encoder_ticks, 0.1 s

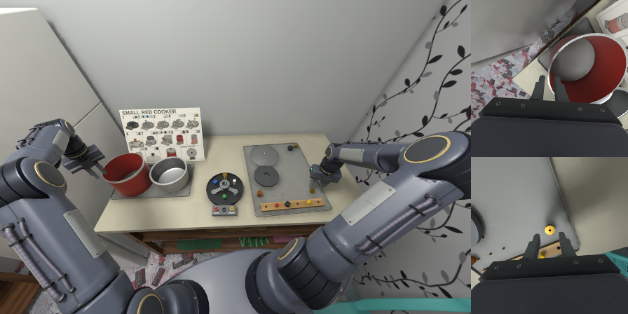R joints 60 23 23 102 -33 49 9, 346 -492 864, -1 0 -100, -48 -88 0, 38. L joints 10 45 -19 51 -6 79 12, 578 437 966, -1 0 -100, 55 -83 0, 18. Torso joints 491. Base. Head -14 47. Camera 50 -20 1504, 66 -17 -74, -25 -97 0
2733,2308,2311,3206,1673,2603,2152,38,2164,2557,1837,2623,1983,2943,2181,18,491,0,0,2048,1885,2586

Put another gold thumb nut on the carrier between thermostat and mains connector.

2732,2313,2309,3207,1670,2598,2155,38,2164,2557,1837,2623,1983,2944,2181,18,491,0,0,2048,1884,2586
